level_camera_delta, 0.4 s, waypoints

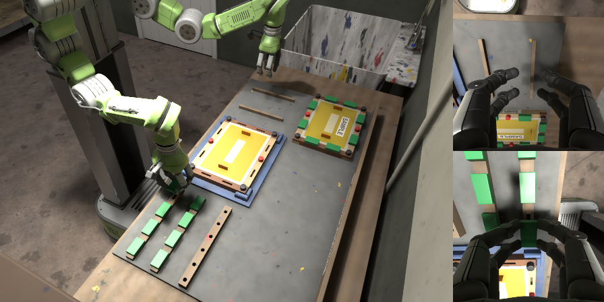R -145 741 577, 0 100 0, -89 0 45, 20, tips 18 -17 146, 18 19 146, -18 18 145, -18 -18 145. L 160 683 1076, 0 100 0, 45 0 89, 30, tips 18 23 146, 18 -23 146, -18 -23 147, -18 23 147. Base. Camera 813, 0 72 69, 100 0 0

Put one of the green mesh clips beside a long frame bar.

R579483636500500500485t500520491i500470485m500472487r500529486 L500500500500500500501t500501500i500499500m500500500r500500500 B500500500
